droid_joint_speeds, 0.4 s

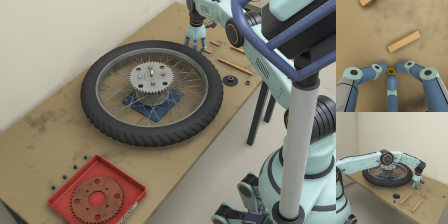R joints 25 63 39 4 69 -151, 603 -291 15, 0 -1 -100, -58 82 0, 20, tips 0 -18 146, 16 8 147, -15 9 146. Torso joints 194. Base. Camera -168 777 1083, 44 -49 -75, -76 -66 -1

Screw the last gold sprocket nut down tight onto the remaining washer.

[0.00, 0.00, 0.00, 0.00, 0.00, 0.00, 0.93, 0.000, 0.011, 0.000, -0.013, -0.004, 0.000, 0.009, -0.006, 0.000, 0.000, 0.000, 0.000, 0.000]
